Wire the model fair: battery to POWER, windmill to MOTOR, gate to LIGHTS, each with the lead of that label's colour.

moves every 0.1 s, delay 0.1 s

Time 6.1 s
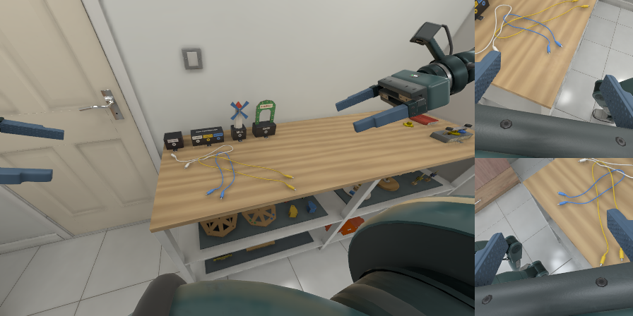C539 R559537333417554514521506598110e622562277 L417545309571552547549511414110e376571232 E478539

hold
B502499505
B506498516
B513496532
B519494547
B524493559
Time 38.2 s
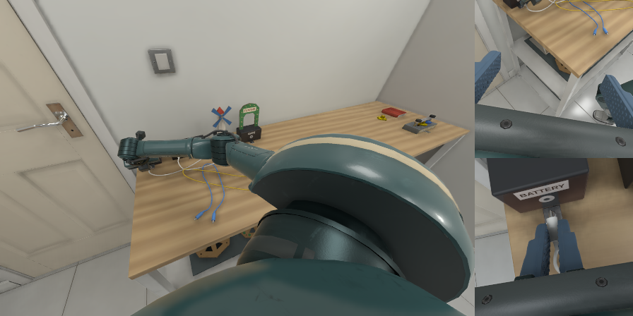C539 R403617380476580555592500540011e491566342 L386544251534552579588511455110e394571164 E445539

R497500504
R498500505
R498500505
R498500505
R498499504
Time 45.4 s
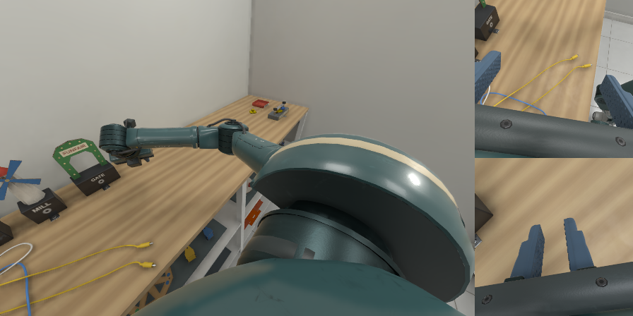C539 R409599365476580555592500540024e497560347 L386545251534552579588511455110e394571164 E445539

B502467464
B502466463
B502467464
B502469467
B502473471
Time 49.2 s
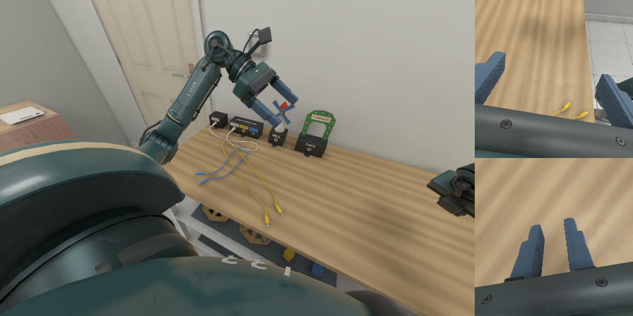C542 R644598307557580519531500405024e617559222 L530545341573553456443511418092e444570340 E540542

L485515502501515503460
L482518502502518504500e495490503
L481519502503519504500e488484504
L479519503503518504500e488483504
L478520503503518504500e490485503
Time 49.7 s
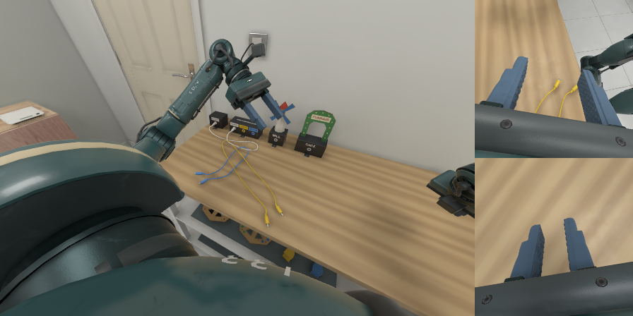C542 R644598307557580519531500405024e617559222 L521554342554558439421509440048e440565341 E540542

L477521504503519503500e492484503
L477521504504519503500e493486502
L477521503504518503500e495488502
L477522503504518503500e494486502
L477522503504519502500e492481502
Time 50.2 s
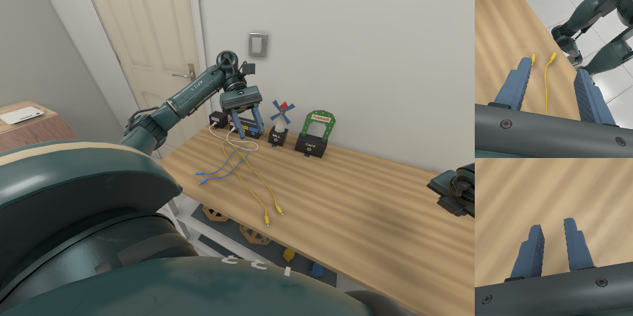C542 R644598307557580519531500405024e617559222 L508566343527564428405507471048e437558342 E540542

L477522503504519502500e491476502
L477522503504518502500e492474502
L476523504504518501500e493476501
L476524504505518501500e494479500
L476524504505519501500e497486500
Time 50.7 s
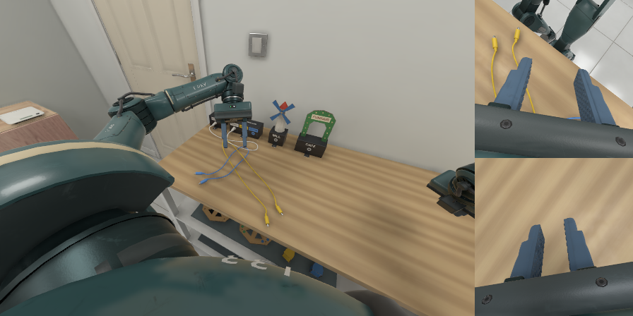C542 R644598307557580519531500405024e617559222 L495578345500570429400506505048e433545343 E540542

L477523503504519501500e498490500
L477524503504519501500e497495499
L477524503505519500500e495500498
L477524503505519499500e493502497
L478524503505518499500e493503497
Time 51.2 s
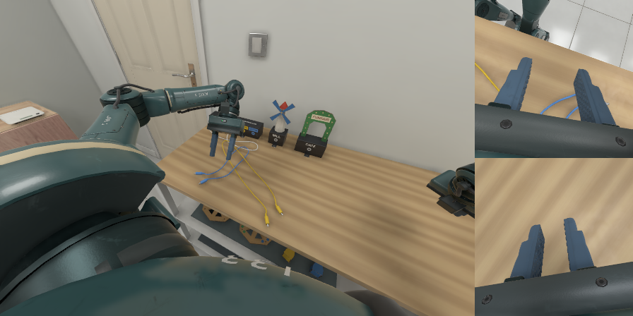C542 R644598307557580519531500405024e617559222 L483591347476576439408503540048e430543342 E540542

L478525503504518499500e493503497
L479525503504518499500
L481525503504518499500
L482525503504518498500
L484524503504516498500
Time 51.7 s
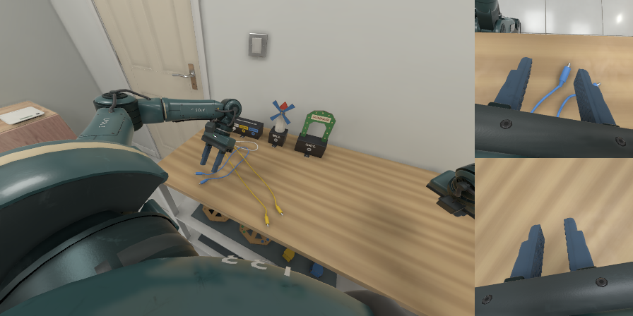C542 R644598307557580519531500405024e617559222 L471604349460580456427501569048e426545340 E540542

L488521502503513499500
L492519501502507499500
L495516501
L497510500500500500500
hold
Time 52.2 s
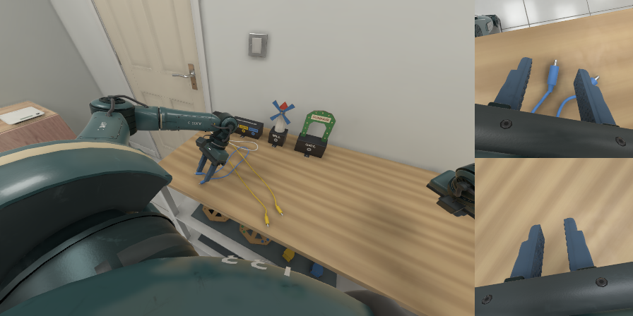C542 R644598307557580519531500405024e617559222 L466615349456583466439500579048e425547339 E540542

hold
hold
L501502501500500500474
L501505502
L500506502
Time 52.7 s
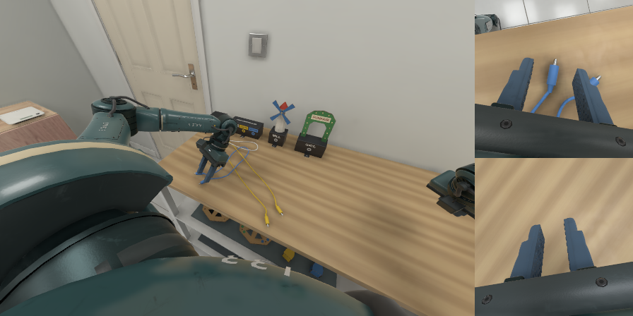C542 R644598307557580519531500405024e617559222 L466616350455583466439500579036e425548340 E540542

L500507502500499500500
L500509502
L500510501
L500509500
L501508499
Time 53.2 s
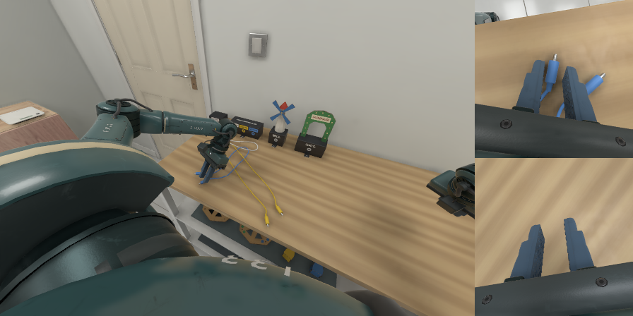C542 R644598307557580519531500405024e617559222 L466621350456583465438500579022e426549340 E540542

L501506500
L500504500
hold
hold
L500500501500500500478
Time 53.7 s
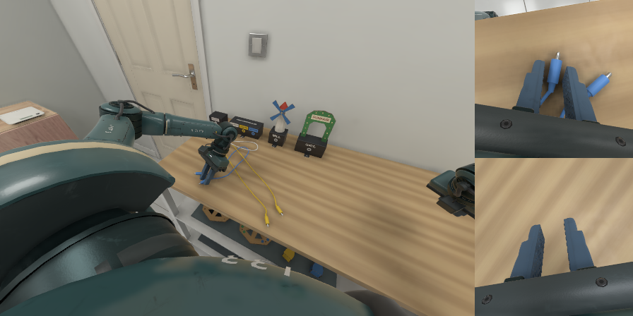C542 R644598307557580519531500405024e617559222 L466622350456583465438500579022e427550340 E540542

hold
hold
hold
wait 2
L500494500
L501489500
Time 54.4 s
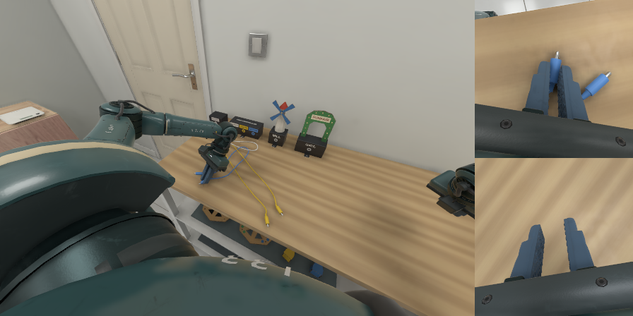C542 R644598307557580519531500405024e617559222 L466622350456583465438500579011e427550340 E540542

L504486502500497500500
L507485504500493500500
L509486506499488500500
L510488507499483500500
L510489507500481500500
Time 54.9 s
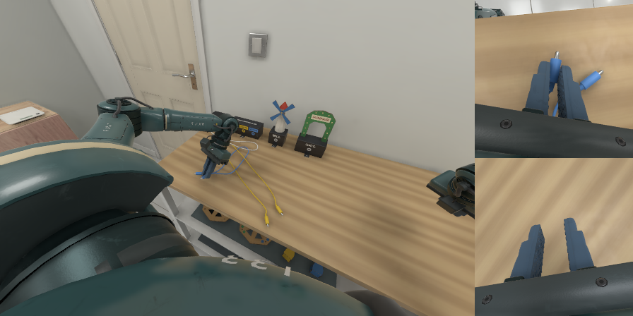C542 R644598307557580519531500405024e617559222 L469615353461582459428500570011e428548341 E540542

L511491507500482500500
L512493507500482500500
L512494507500481500500
L512495508500481500500
L513495508500481500500e502496501
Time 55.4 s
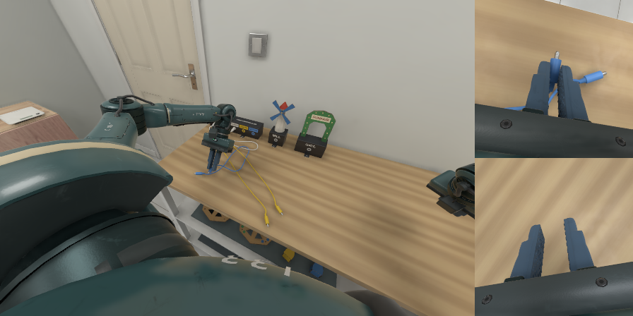C542 R644598307557580519531500405024e617559222 L476610356477582448408500540011e429548342 E540542

L513495508500482500500
L513495508500481500500
L513496508500481500500
L513497509501481500500
L514497508500482500500
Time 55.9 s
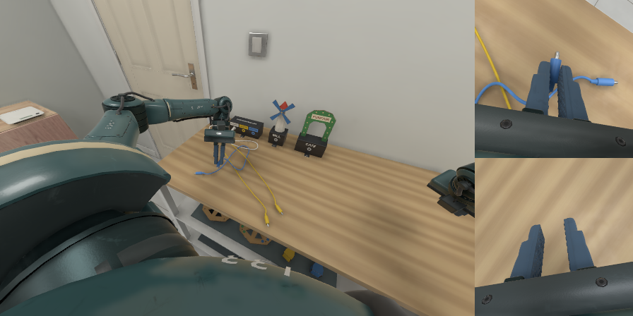C542 R644597307557580519531500405024e617559222 L483608361497582443400500505011e430547342 E540542

L514497508500482499500
L514498509500481499500
L513498509500481500500
L513498508500481500500
L514498509500481500500
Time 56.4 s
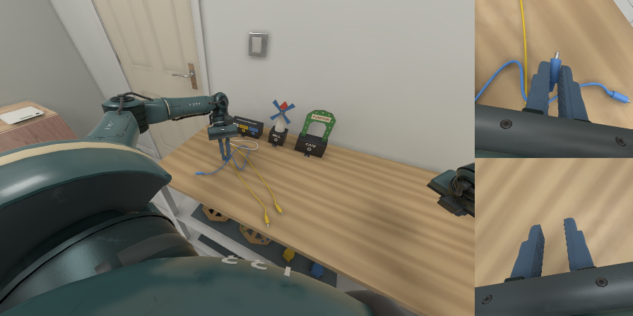C542 R644597307557580519531500405024e617559222 L490606366516582446404500471011e430547342 E540542

L514498509500482500500
L514498509500482500500
L515499509500481500500
L515499509500481499500
L515499509501481499500
